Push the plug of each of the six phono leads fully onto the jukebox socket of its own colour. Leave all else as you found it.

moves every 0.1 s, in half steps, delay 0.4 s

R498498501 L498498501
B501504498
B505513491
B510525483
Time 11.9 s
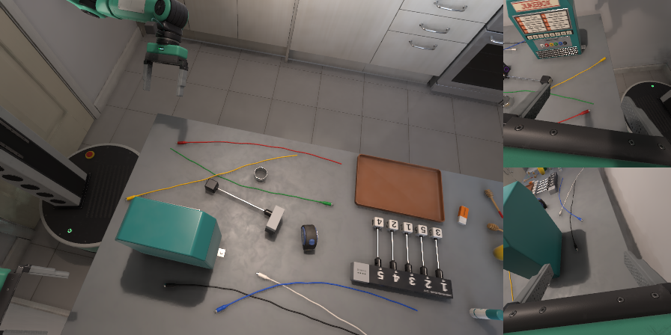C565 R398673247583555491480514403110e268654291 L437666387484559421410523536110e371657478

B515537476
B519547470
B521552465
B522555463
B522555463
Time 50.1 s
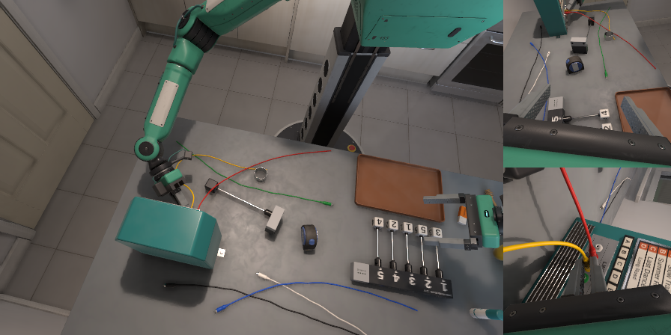C565 R457701304547547425559420487010e462639426 L608666294421559517537523590110e700657359

R501496489489504465500
R501496489490504467500
R502496493493502480500
R502496499
R504496502
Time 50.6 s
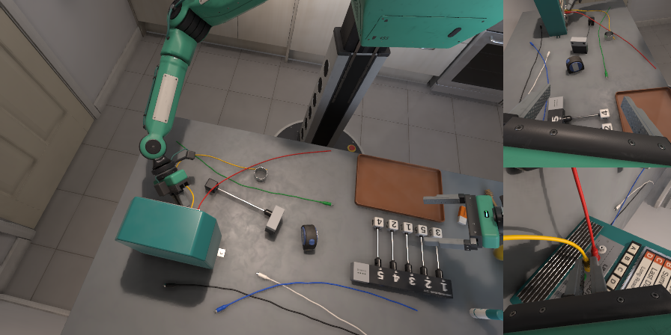C565 R457701304545549425562423487010e462639426 L608666293421559517537523590110e700657359

R504496505
hold
hold
R504496505500500500500
R504496505500500500512
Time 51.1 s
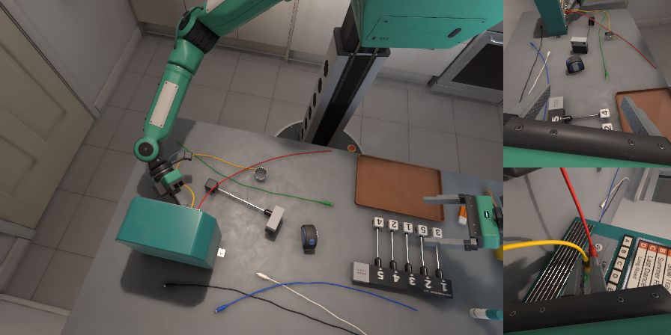C565 R457701304550541424552415489010e465643425 L608666293421559517537523590110e700657359

hold
hold
hold
R497492508
R488480523
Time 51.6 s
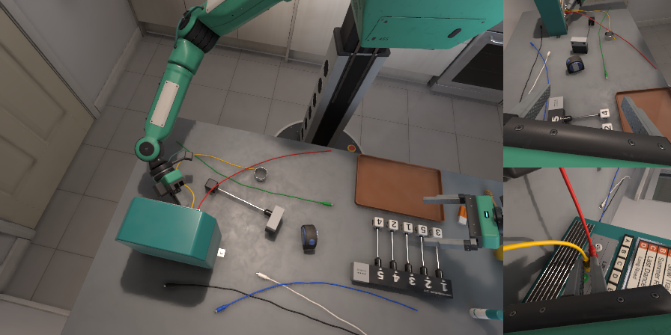C565 R457700304550541423552415489022e465643426 L608666293421559517537523590110e701657359

R491468542501494504500
R504458557503486510500e473450542
R526460562505478515500e468442543
R554468554504472517500e473446533
R569478541504468517500e476452521
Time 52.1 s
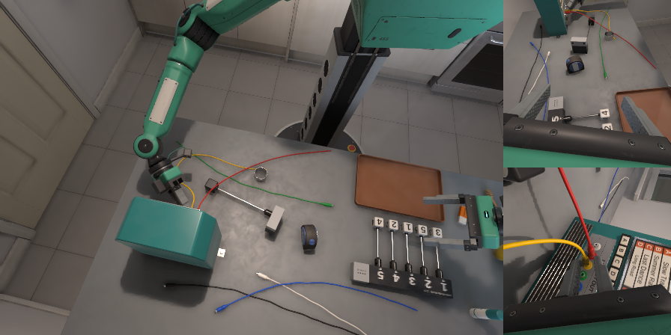C565 R456698308550541424552415489022e464639430 L608666293421559517537523590110e700657359

R574486531504468520500
R575490523503468521500
R574492519501468520500
R574496516500468518500
R573498511498468520500e474468470
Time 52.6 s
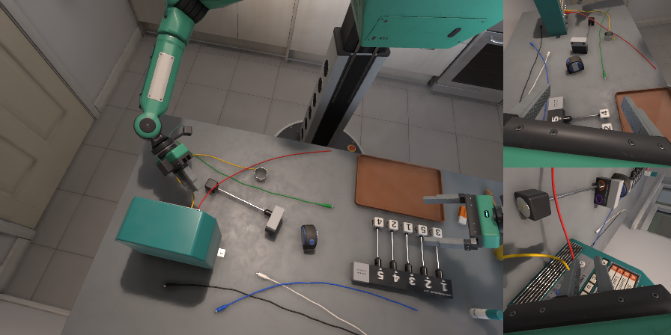C565 R468690321559552439566425500022e456625439 L608666293421559517537523590110e700657359

R570498508497468521500e470466462
R569498507497468521500
R569500507496470520500
R569500504494470518500
R569502504493468519500
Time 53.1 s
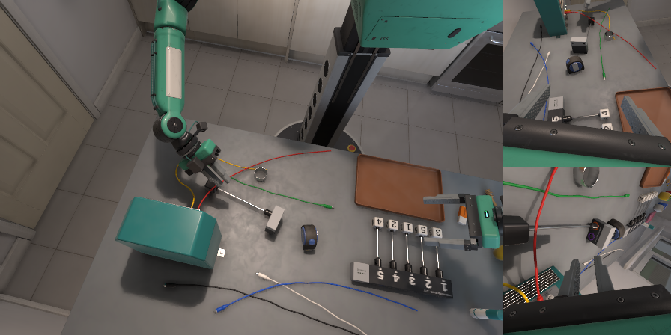C565 R488689325563565458577439521022e450616433 L608666293421559517537523590110e700657359

R569504501491468521500
R569506501490470519500
R569506501490470516500
R571506500490468516500
R572506499487468516500
